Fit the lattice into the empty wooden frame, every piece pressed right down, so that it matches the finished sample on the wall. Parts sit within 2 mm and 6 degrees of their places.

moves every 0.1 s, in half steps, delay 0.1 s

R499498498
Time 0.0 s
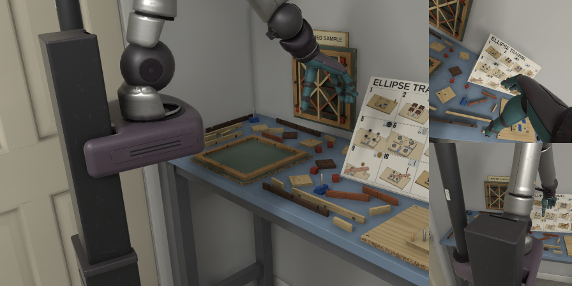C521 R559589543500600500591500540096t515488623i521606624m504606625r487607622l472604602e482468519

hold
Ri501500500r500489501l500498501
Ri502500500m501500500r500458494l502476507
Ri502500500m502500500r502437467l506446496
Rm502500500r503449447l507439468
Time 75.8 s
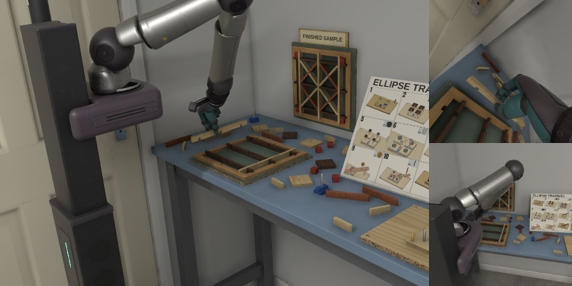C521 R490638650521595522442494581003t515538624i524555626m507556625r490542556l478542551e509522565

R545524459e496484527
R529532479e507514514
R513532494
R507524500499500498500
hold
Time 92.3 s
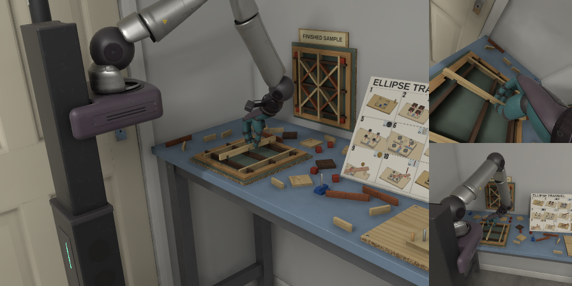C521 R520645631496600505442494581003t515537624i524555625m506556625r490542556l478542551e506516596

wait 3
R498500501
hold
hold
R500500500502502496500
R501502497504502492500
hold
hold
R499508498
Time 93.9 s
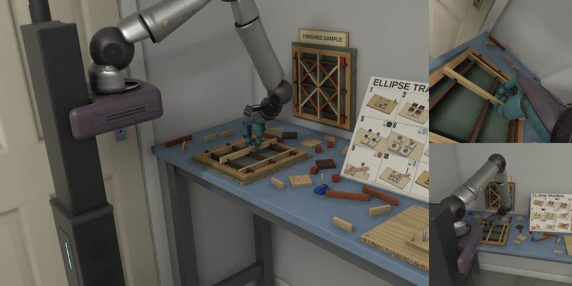C521 R520648631499600507443494582003t515537624i524555625m506556625r490542556l478542551e507518595

hold
R498502501
R498500501t501510497i498494498m500494497
Rt500503499i499498499m500498499
Rt500499500i500501500m500501500
Rt500497500i501503500m500504500
Rt500497500i501504500m500504500
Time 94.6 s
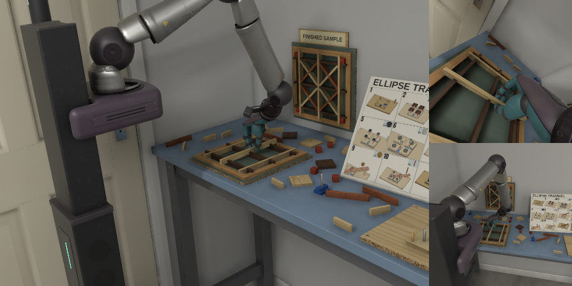C521 R520649632499600507443494582005t514536624i524556625m506556625r490542556l478542551e507518595

R499498498i500503500
Ri500503500m500503500r500500501l500500501
Ri499502500r500500503l501498503
Ri500502500r500499503l501497504
Rt501499500r500498507l500499504
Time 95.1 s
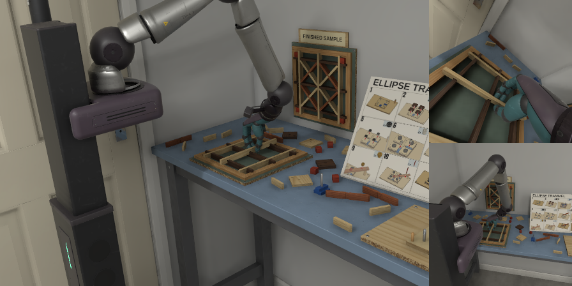C521 R520649632499600507443494582013t514533624i524560625m506561625r490542557l478541552e507518595

Ri500501500l500500503
Rr500500504l500500503
R497496499r500500502
R497488499r500500502l500500502
R497476499e493482493
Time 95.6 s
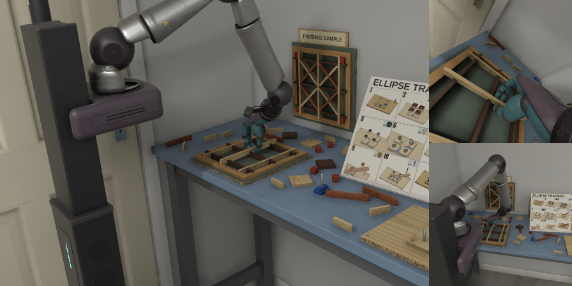C521 R520649632499600507443494582014t515532624i524562625m506562625r490541564l478540558e507518595

R501464497499500498500
R502458496495500496500l501499501
R507468493486498493500
R513482491479498490500
R513500491480498492500
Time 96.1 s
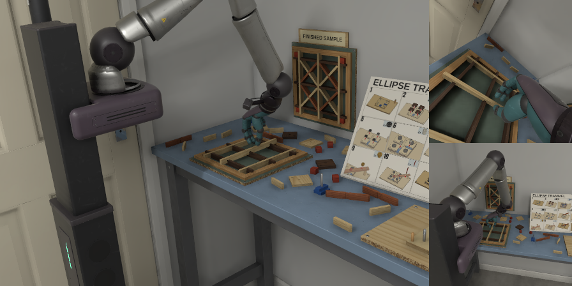C521 R521643631501600504443497582014t515532624i524562625m506562625r490540566l479539559e504512595

R510512493484498494500
R506518494
R502520496
R501520497
R499522498
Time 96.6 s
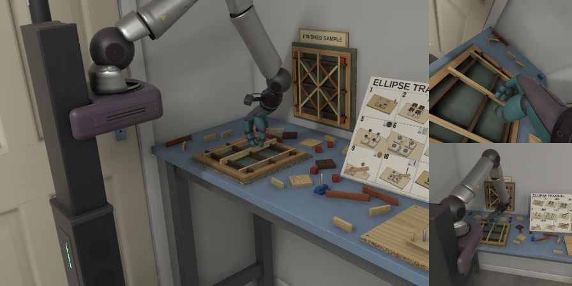C521 R523645629505600494442508581014t515532624i524561625m506562625r490540566l479539560e503512601

R499526498i500501501m500501501
R499528498
R499520498
Ri500503502
Ri500504502
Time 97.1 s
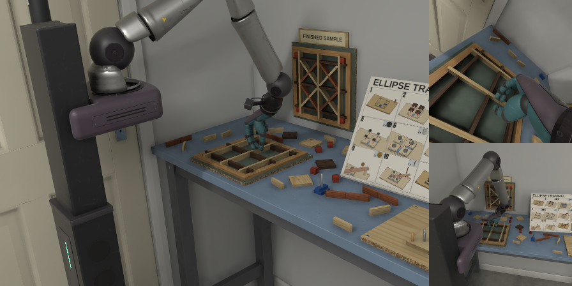C521 R523648630505600494442507581012t515532624i523559624m506560625r490540566l479539560e504515601

Ri501505502m500503501
Ri501507502
Rm500504501
R501504494i501508503m500504502
R501486494i501509503
R489468505t500497501i501512503m500506502e484468498
R468450521500500500500i501510501e474452500
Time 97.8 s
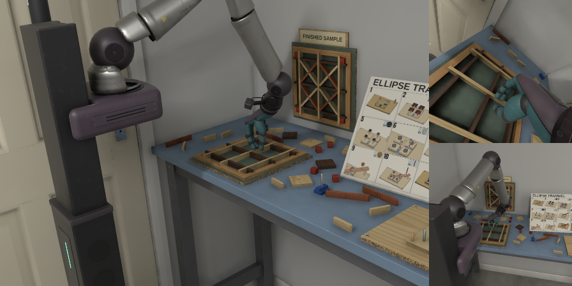C521 R523647629505600494442508581017t515532624i524564627m506564626r490540566l479539560e504514601

R443444540503500501500i500500499m500501499
R418454557504500502500t500499500i500495498m500498499
R399472571505500504500
R390486577505500504500
R388494581505500504500e481486522
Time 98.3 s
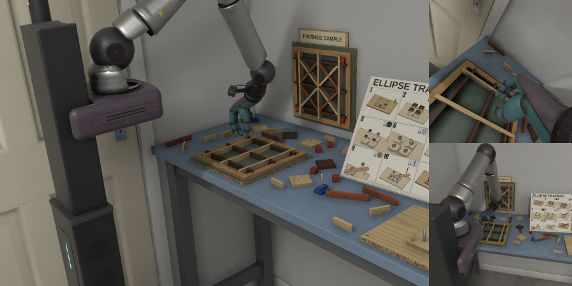C521 R509638640504600496442506581021t515529625i524565625m506565626r490540566l479539560e497505603

R387498579505500504500e487494520
R387498579508500504500e492500520
R387498579e490504525
R387498579508500504500
R387500579
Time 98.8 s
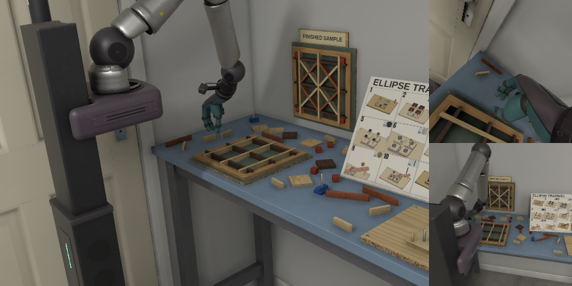C521 R486638657501600500441501581020t515529625i524565625m506565626r490540566l479539560e494503609

R387500576506500506500
R387504576505500504500e509534528
R392508573506500506500
R406516564507500503500
R428524550
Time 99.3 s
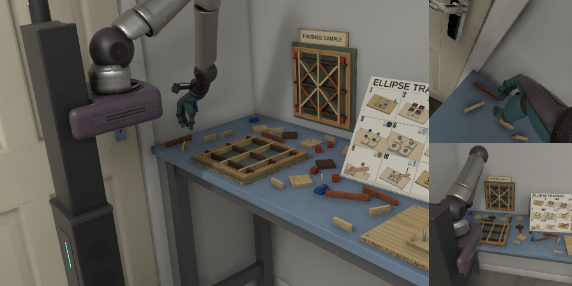C521 R463639674498600503441496581020t515529625i524565625m506565626r490540566l479539560e494508615

R453534531
R477534515
R489530505
R496520501
R499512498501500502500
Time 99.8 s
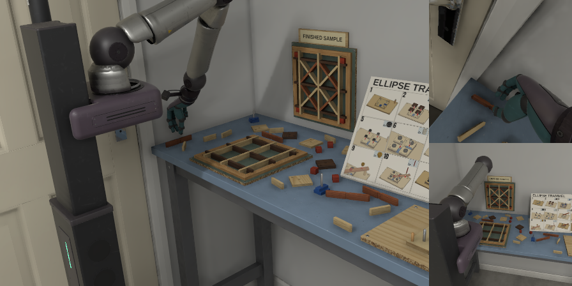C521 R455645680498600504441495581020t515529625i524565625m506565626r490540566l479539560e501522615

hold
hold
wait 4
R499498496
R501498494
hold
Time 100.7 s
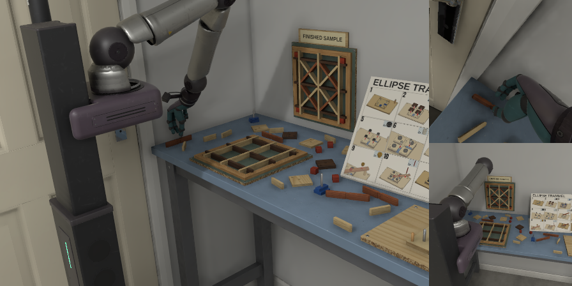C521 R455647680497600505441494581020t515529625i524565625m506565626r490540566l479539560e502524615

hold
hold
hold
R497506495
R495514492
R496526491
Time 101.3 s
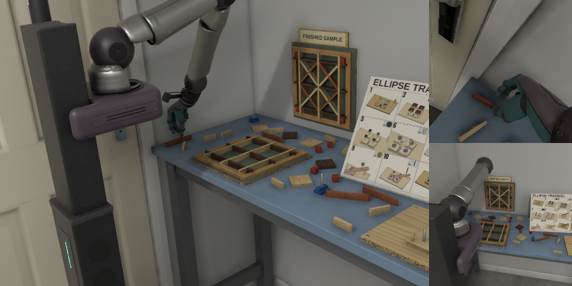C521 R455647680497600505441494581020t515529625i524565625m506565626r490540566l479539560e502524615

R498530494t500505500i499495500m500494500
R499530496
R498524497t500505500i500495500m500494500
R499516498t500505500i500495500m500494500
Rt500505500i500495500m500494500
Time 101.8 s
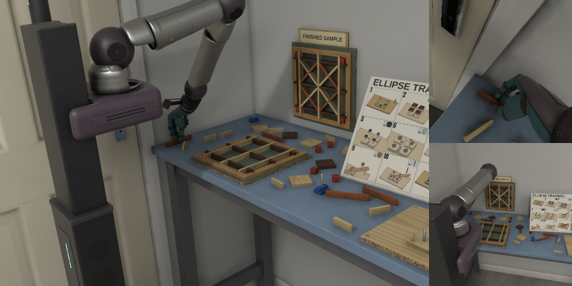C521 R455652679497600505441494581011t515534625i523560625m506559626r490540566l479539560e507533611

Rt500505500i500494500m500494500
Rt500500499i500494500m500499499
Rt500504498i500498499m500497498
Rt501511496i499497498m500494497r500500499l500500499
Rt502518494i498495497m499492496r500500497l500500497
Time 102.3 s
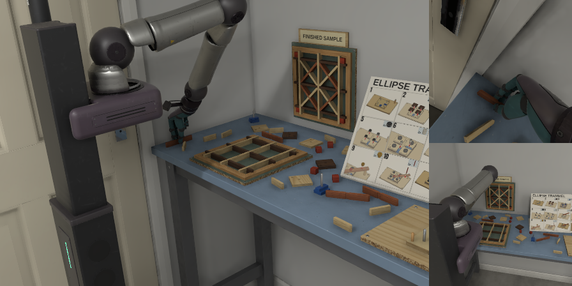C521 R455653679497600505441494581004t515535625i524554626m506555626r490540566l479539560e507535611

R498494497t502518494i498493497m499492496l501500497
R498480497r500500497
R501460494500502500500r500500497l501501497
R512438490500504500500e481424493
R528424481500510500500r500500497l500500498e477406479
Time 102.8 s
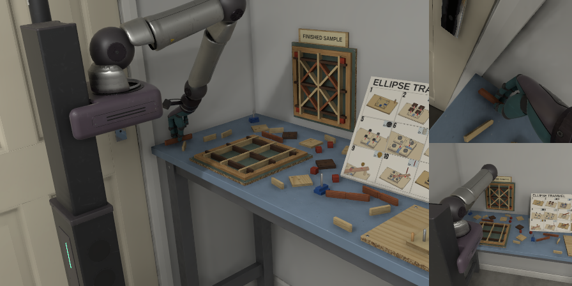C521 R455651679497600505442494581002t516538624i524555625m506554626r490540562l479539556e506531611

R558430464500520500500r500500497l500500498e493420442
R587446447500532500500e509444408
R609466436500540500500e529480373
R620480431500544500500t501516494r499501498l500501499e534506355
R620492428500544500500e530518356
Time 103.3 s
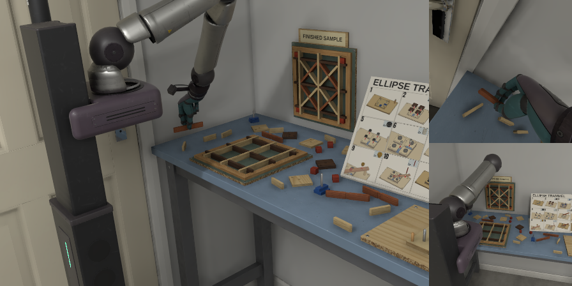C521 R468639672498600505455494589002t516538624i524555625m506554626r491540558l479540553e506518598

R623498429502544499500e512504384
R621500430502544499500r500501499l500501499e498488410
R626500429502544499500e491482425
R630500429500546500500e490486423
R624502430500544500500r500502499e491496432
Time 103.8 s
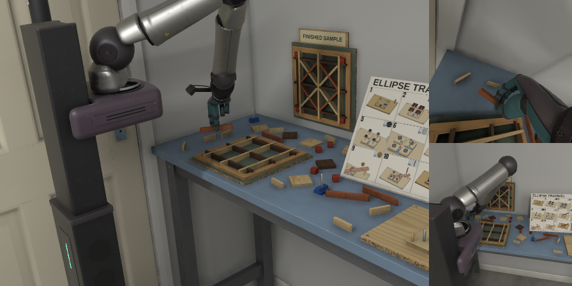C521 R493638658499600506485494599001t515538624i524555625m506554626r490541557l478541551e509518574

R612508438500540500500e494502447
R596514446499536498500e497504466
R568524462499526498500e502508492
R544530476499516498500e506510513
R523530487500508500500e508510523
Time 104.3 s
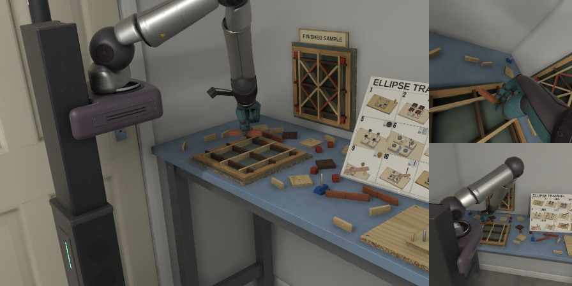C521 R515640645501600506513494599001t515538624i524555625m506554626r490543556l478541551e508519563

R509524496e506508524
R502514499e504506517
Re502504511
hold
hold
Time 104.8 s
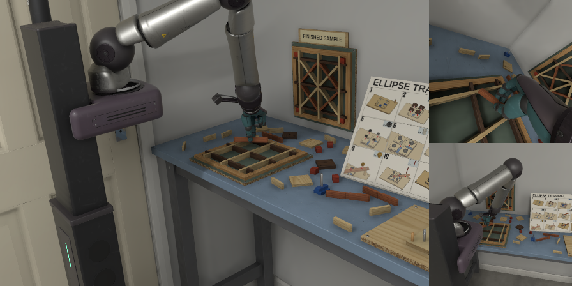C521 R519645644501600506516494598001t515538624i524555625m506554626r490543556l478541551e509520567

hold
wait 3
R496498501
hold
hold
hold
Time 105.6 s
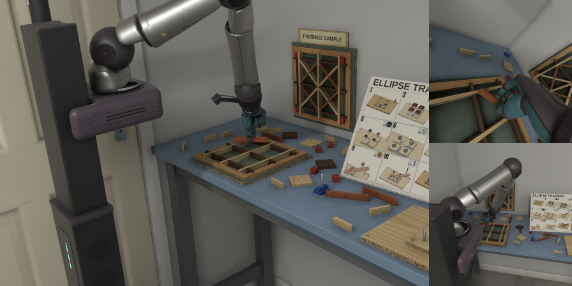C521 R518645644501600506516494598001t515538624i524555625m506554626r490543556l478541551e509520568

hold
R500504500508492502500e499488542
R499506498513484506500e499488553
R496506498513482508500
hold
R493506497
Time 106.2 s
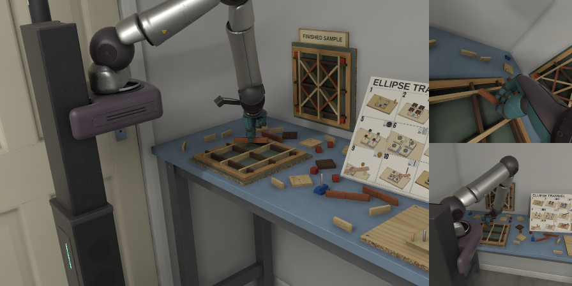C521 R519645644499599511510489599001t515538624i524555625m506554626r490543556l478541551e509518574

R496510498
R499510498
R506506498
R506504498499500496500t500515495i498492497
R502502499500500493500
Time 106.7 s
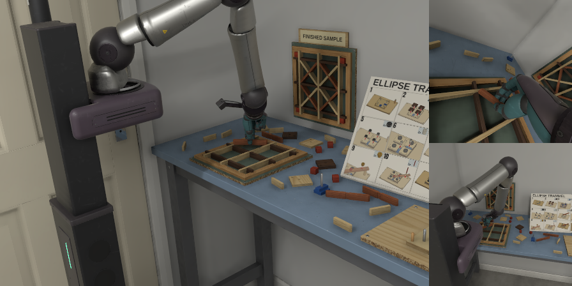C521 R518647644497599512508488599001t515538624i524555625m506554626r490543556l478541551e509520575

R497504499500500488500
R494504499500500488500e506522458
R494504499499500491500
hold
hold
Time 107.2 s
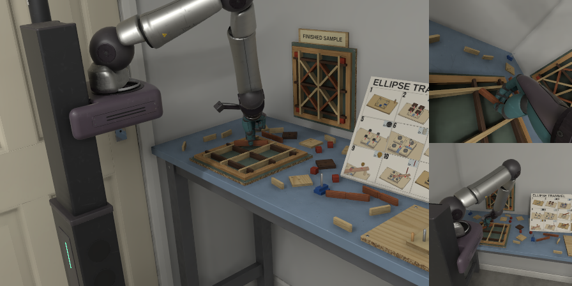C521 R518648644503599512508488599002t515538624i523555625m506554625r490543556l478541551e510523570

hold
hold
hold
Rt500512496i499494498m500494498
Rt500504499i500498499m500498499
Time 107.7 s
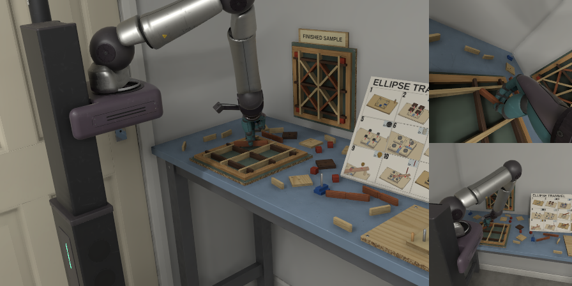C521 R518648644503599512507488599002t515538624i523555625m506554626r490543556l478541551e510523569

Rt500499500i500501500m500501500
Rt500497500i500503500m500503500
Rt500495500i500505500m500505500
Rt500494500i500506500m500507500r500498504l500500503
Rt500497500i500504500r500499503l500499503
Rr500498507l501498506
Rr500499504l500499503
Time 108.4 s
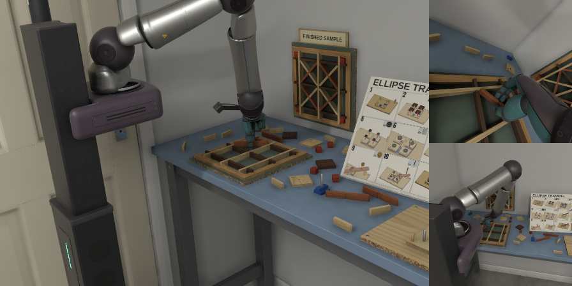C521 R518648644503599512507488599016t515531625i523562625m506561626r490542559l478541553e510523569

Rr500500504l500500503
Ri501500500r500500502l500500502
Rr500500502
Rr500500502
R497486499r500500502l501500501
R499474498r500499501
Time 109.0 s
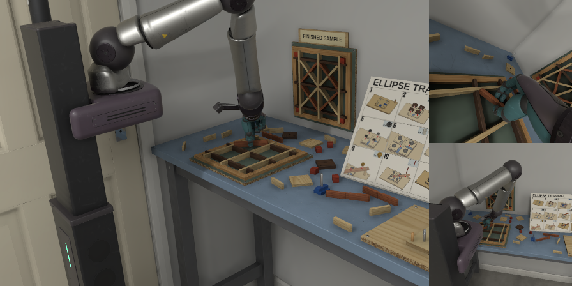C521 R518648644503599512507488599016t515531625i524562625m506562626r490541565l478540558e510523569

R498464497493504500500r500499501
R497466492485506503500l500499501
R492476488477510505500
R493488486471512507500
R496502486473512506500
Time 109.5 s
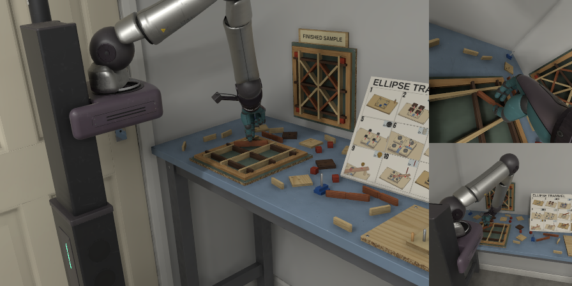C521 R518643642502600503511497599016t515531625i524562625m506562626r490540566l479539560e507515571

R498510489481508503500
R498518494489506502500
R498520497e508514512
R498520497e507516514
R498522497e506514520
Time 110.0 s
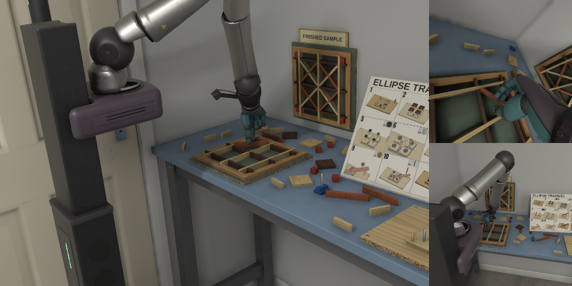C521 R517645641499600493516507598015t515531625i524561625m506562625r490540566l479539560e506513578

R499528496
R499530496
R499522496m500501501
Ri500502501
Rm500503501
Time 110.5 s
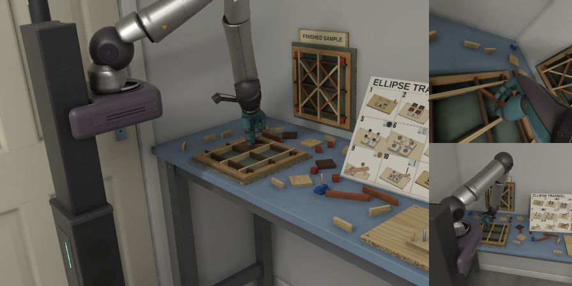C521 R518648642499600493516507598013t515531625i524559624m506560625r490540566l479539560e507514581

Ri500504502
Ri500505502
Rm501504502
R499504491i501506502e499498506
R500486493e488478515
R510466486t500498500i501509502m500506502e478458517
R528448474500502500500i500508502m500505501e465442520
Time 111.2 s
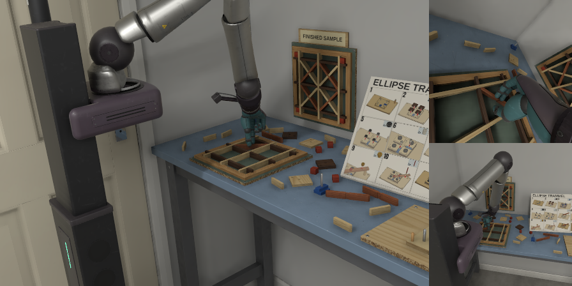C521 R518647641499600493517507598017t515531625i524564626m507564626r490540566l479539560e507514582

R552444452502504499500i500501500m500501500
R574456427503506501500i500497499m500498499
R592472411504508499500
R603486401504508499500i500498499e505502485
R605494397504508499500e514516474
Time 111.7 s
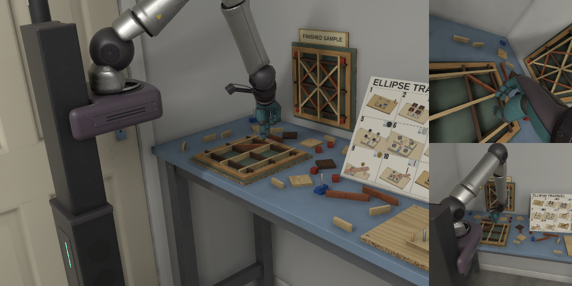C521 R531638629499600495520506598020t515530625i524565626m507565626r490540566l479539560e501504585

R607498396504508499500e519526471
R604500396503510498500e521532470
R601500395503510498500e522536464
R595498390503510498500
R585498382506510498500
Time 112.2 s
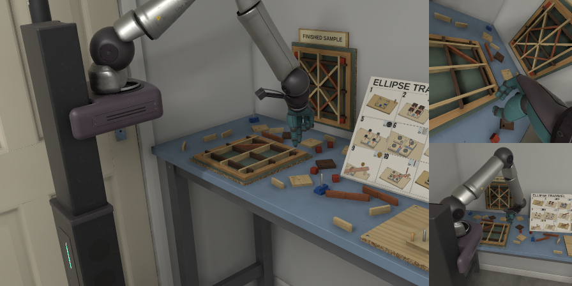C521 R553638608500600498526502596020t515530625i524565625m507565626r490540566l479539560e504509578

R575498374506510498500
R562500368506512498500e513540436
R550500364505512497500e509538430
R539498359505512497500e504536426
R530500356505512497500e501538425
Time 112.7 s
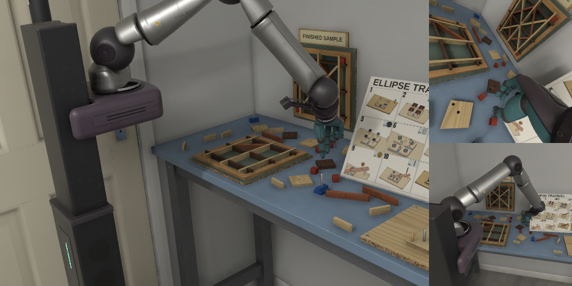C521 R568638581501600502534498594020t515530625i524565625m507565626r490540566l479539560e508517567

R525502356505512497500e499542426
R521508364503512498500e498546427
R518514378503510498500e499552436
R513524407503508498500
R508534440
